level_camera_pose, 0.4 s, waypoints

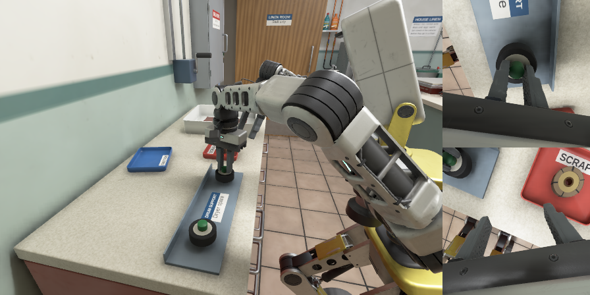R 87 270 707, -35 93 -14, -39 0 92, 74. L 11 330 563, -1 100 1, -84 -1 54, 20. Base. Camera 389, 0 43 90, 100 0 0
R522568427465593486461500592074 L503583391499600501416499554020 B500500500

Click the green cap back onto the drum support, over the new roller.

R521568427465593486461500592074 L503584391500600500416500555000
